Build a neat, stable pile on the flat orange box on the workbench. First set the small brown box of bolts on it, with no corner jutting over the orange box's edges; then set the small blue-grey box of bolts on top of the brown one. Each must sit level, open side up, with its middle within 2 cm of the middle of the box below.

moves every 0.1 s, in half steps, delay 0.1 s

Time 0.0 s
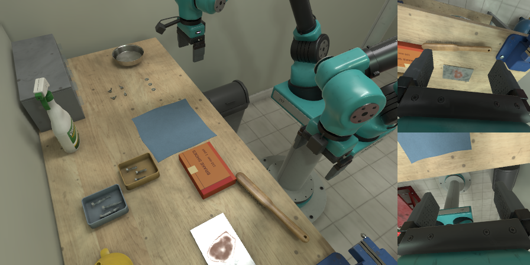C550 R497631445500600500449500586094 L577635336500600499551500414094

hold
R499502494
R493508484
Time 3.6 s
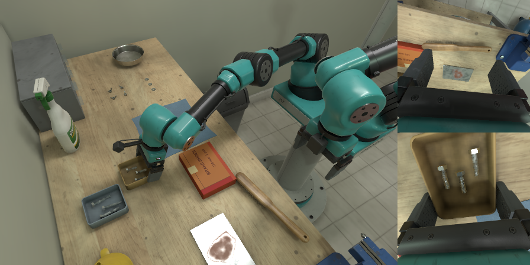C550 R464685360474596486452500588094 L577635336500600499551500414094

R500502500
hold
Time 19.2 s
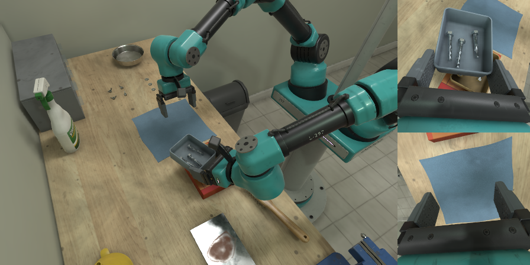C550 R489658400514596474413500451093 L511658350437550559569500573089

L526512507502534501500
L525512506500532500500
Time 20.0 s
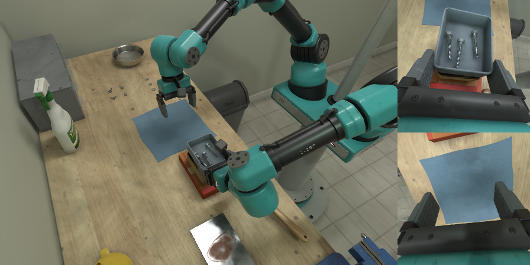C550 R489658400514596474413500451093 L518662351458550576588500548089

hold
L498502499500502500500
L498508496
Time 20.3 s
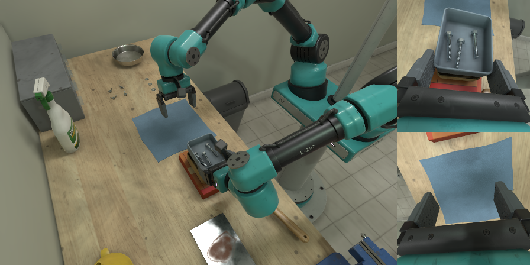C550 R489658400514596474413500451093 L518662351459550576588500548089

L498512496
L499512497
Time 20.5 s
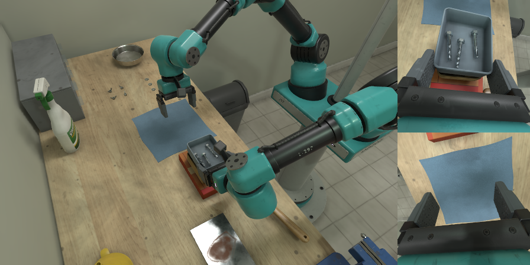C550 R489658400514596474413500451093 L517663351459550576588500547089

L500510500
L500508500
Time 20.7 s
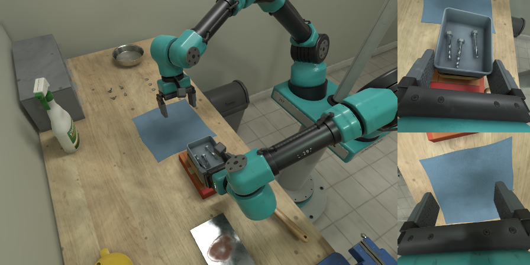C550 R489658400514596474413500451093 L517665351459550576588500548089

hold
hold
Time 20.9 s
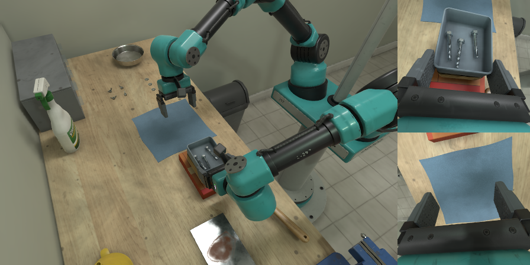C550 R489658400514596474413500451093 L517665351459550576588500548089

hold
L500500500500500500505
hold
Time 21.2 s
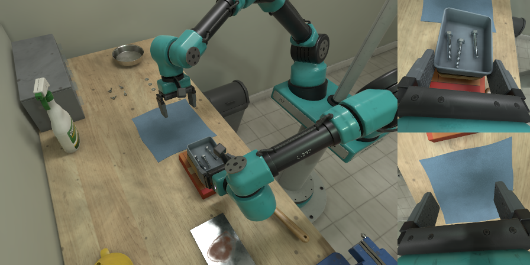C550 R489658400514596474413500451093 L517665351459550576588500548089

hold
hold
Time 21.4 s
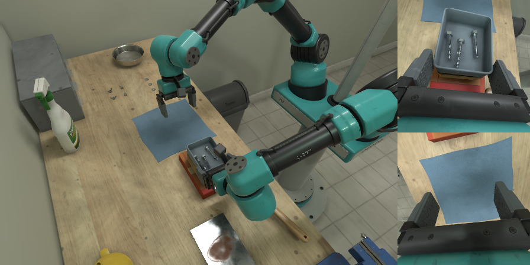C550 R489658400514596474413500451093 L517665351459550576588500548094

L501498498
L503494495
L507486485
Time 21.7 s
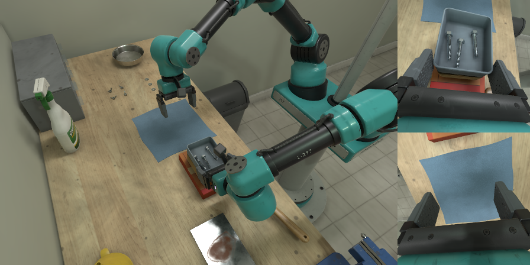C550 R489658400514596474413500451093 L518664350459550576588500548094

L511478479
L516468470
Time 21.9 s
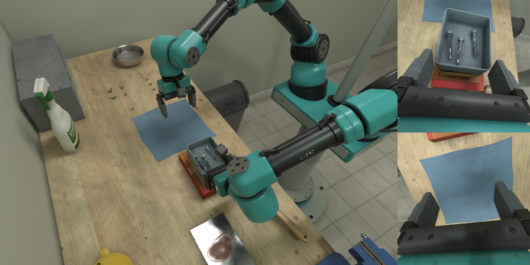C550 R489658400514596474413500451093 L519662348459550576588500548094

L522460460
L527456449
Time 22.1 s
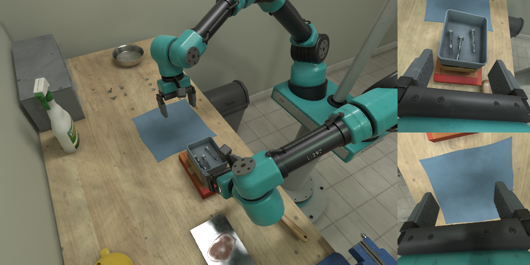C550 R489658400514596474413500451093 L521658344459550576588500548094

L531458442
L532466440
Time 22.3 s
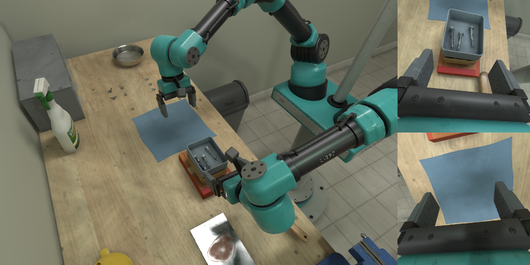C550 R489658400514596474413500451093 L525653337459550576588500548094

L530482443
L525492452
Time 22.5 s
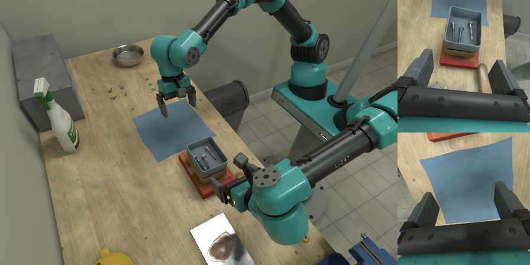C550 R489658400514596474413500451093 L528650331459550576588500548094

L517496468
L509498485
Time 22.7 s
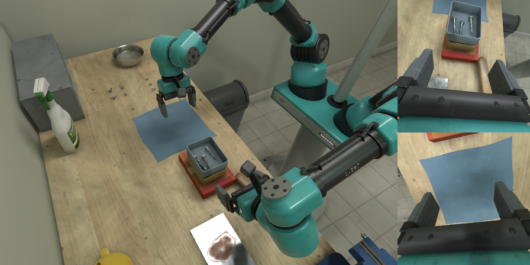C550 R489658400514596474413500451093 L530650327459550576588500548094

hold
hold
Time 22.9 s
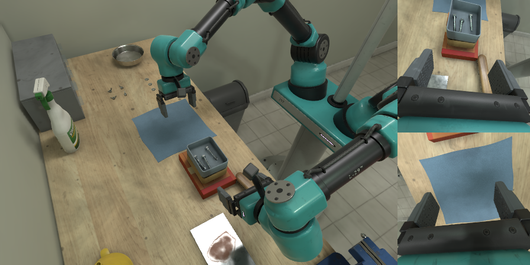C550 R489658400514596474413500451093 L531650326459550576588500548094

hold
hold
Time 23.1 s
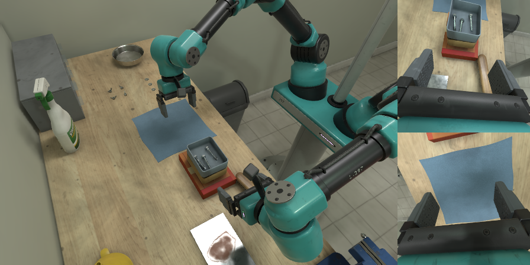C550 R489658400514596474413500451093 L531650326459550576588500548094

hold
hold
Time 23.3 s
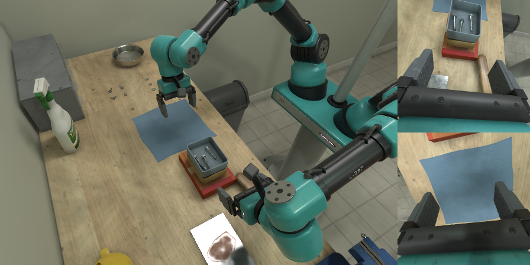C550 R489658400514596474413500451093 L531650326459550576588500548094

hold
hold
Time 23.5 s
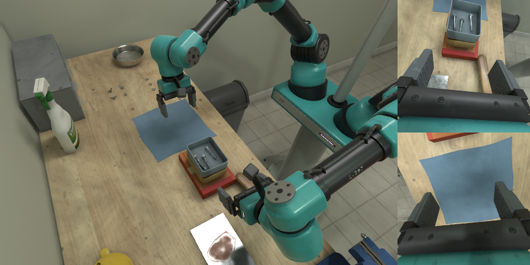C550 R489658400514596474413500451093 L531650326459550576588500548094

hold
hold
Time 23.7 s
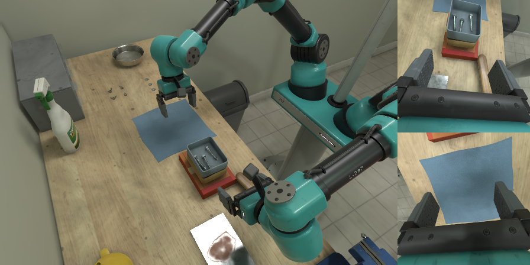C550 R489658400514596474413500451093 L531650326459550576588500548094

done
